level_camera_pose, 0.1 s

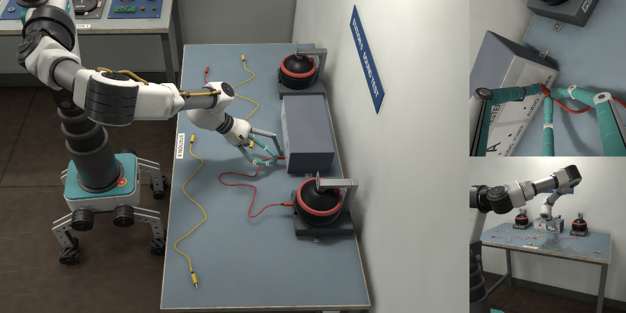R 127 1080 887, 74 67 -1, -67 74 2, 12, tips 0 -18 199, 6 8 198, -8 6 198. Base. Camera 1128, 0 77 63, 100 0 0
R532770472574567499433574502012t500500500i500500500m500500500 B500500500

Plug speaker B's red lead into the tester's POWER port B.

R534769472574567499433574502000t500501500i491495497m509496497
